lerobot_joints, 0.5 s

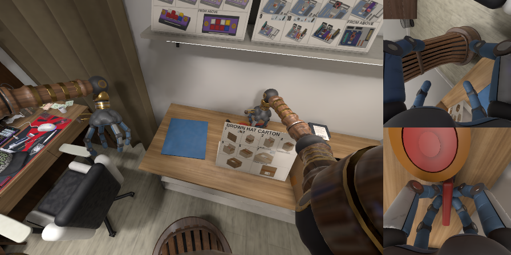R joints 58 55 -71 55 51 -84 47, 722 -613 41, 0 0 -100, 60 -80 0, 23, tips 0 -23 177, 21 6 175, 5 20 175, -18 -6 175. L joints 46 93 -110 92 121 -101 -92, 540 288 299, -67 0 -74, 53 71 -47, 129, tips 0 74 179, 75 0 179, 0 -75 178, -75 0 178. Torso joints 445. Base. Camera 113 -15 903, 61 -11 -78, -18 -98 0
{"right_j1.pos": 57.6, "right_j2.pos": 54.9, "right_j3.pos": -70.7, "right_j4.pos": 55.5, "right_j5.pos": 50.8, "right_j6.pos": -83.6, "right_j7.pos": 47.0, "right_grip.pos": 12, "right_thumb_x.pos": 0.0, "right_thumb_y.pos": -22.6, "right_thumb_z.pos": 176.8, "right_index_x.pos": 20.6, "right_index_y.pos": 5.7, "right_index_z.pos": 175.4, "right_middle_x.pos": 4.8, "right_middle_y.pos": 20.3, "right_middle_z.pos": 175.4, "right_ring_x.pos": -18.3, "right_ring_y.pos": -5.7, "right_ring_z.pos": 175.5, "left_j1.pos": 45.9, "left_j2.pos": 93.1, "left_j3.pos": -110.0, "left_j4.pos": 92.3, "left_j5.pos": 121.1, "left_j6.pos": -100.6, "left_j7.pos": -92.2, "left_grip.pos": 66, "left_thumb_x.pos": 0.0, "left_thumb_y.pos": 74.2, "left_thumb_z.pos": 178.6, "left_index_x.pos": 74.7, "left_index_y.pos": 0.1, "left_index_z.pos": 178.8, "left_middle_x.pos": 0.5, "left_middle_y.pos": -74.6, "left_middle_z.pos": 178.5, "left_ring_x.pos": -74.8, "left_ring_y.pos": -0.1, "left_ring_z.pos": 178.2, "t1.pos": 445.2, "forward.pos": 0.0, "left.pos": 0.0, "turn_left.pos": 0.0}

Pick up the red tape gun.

{"right_j1.pos": 66.8, "right_j2.pos": 55.9, "right_j3.pos": -71.8, "right_j4.pos": 76.0, "right_j5.pos": 49.7, "right_j6.pos": -90.9, "right_j7.pos": 54.4, "right_grip.pos": 4, "right_thumb_x.pos": 1.0, "right_thumb_y.pos": 0.5, "right_thumb_z.pos": 161.7, "right_index_x.pos": -5.2, "right_index_y.pos": -17.8, "right_index_z.pos": 157.6, "right_middle_x.pos": -9.2, "right_middle_y.pos": -6.6, "right_middle_z.pos": 157.5, "right_ring_x.pos": 8.9, "right_ring_y.pos": 14.2, "right_ring_z.pos": 156.3, "left_j1.pos": 46.0, "left_j2.pos": 93.1, "left_j3.pos": -110.0, "left_j4.pos": 92.4, "left_j5.pos": 121.1, "left_j6.pos": -100.5, "left_j7.pos": -92.1, "left_grip.pos": 66, "left_thumb_x.pos": 0.0, "left_thumb_y.pos": 73.6, "left_thumb_z.pos": 178.6, "left_index_x.pos": 75.0, "left_index_y.pos": 0.1, "left_index_z.pos": 178.8, "left_middle_x.pos": 0.5, "left_middle_y.pos": -75.0, "left_middle_z.pos": 178.5, "left_ring_x.pos": -75.1, "left_ring_y.pos": -0.1, "left_ring_z.pos": 178.3, "t1.pos": 445.2, "forward.pos": 0.1, "left.pos": 0.1, "turn_left.pos": 0.0}
